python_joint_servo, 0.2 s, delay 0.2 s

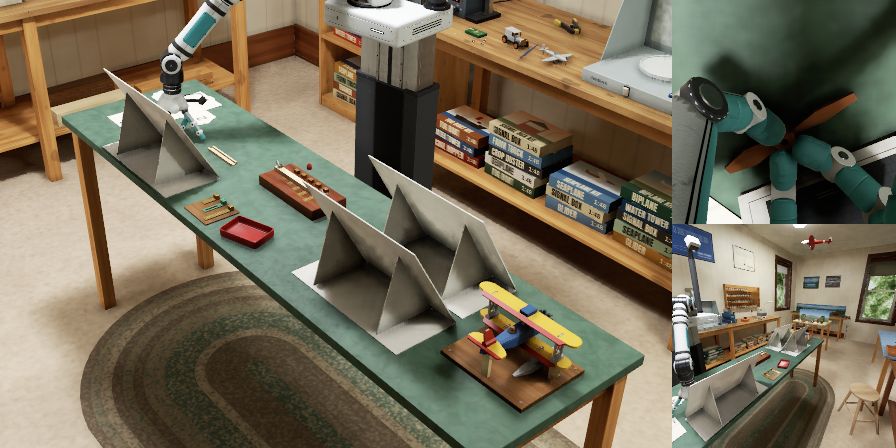R joints 34 82 56 4 39 -36, 611 -366 5, 8 0 -100, 100 -2 8, 11, tips 0 -13 133, 112 -36 129, 8 11 133, -8 11 133, -109 -35 133. Torso joints 868. Base. Camera 2239 1965 1395, -61 -59 -53, -70 72 0
arm.servo_j([0.596, 1.433, 0.982, 0.063, 0.673, -0.623])
arm.gripper.move(0.011)
arm.move_thumb(0.000, -0.013, 0.133)
arm.move_index(0.112, -0.036, 0.129)
arm.move_middle(0.008, 0.011, 0.133)
arm.move_ring(-0.008, 0.011, 0.133)
arm.move_little(-0.109, -0.035, 0.133)
torso.move(0.868)
base.move(0.000, 0.000, 0.000)

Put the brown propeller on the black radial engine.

arm.gripper.move(0.000)
arm.move_thumb(0.000, -0.010, 0.130)
arm.move_index(0.107, -0.035, 0.133)
arm.move_middle(0.006, 0.008, 0.130)
arm.move_ring(-0.006, 0.007, 0.131)
arm.move_little(-0.108, -0.035, 0.134)
